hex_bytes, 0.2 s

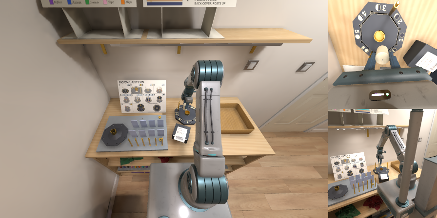R 180 665 623, 0 100 -1, 18 -1 -98, 36. Base. Head -1 49. Camera 811, 0 75 66, 100 0 0

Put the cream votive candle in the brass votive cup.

9377BC942804816823C1C800800800800800
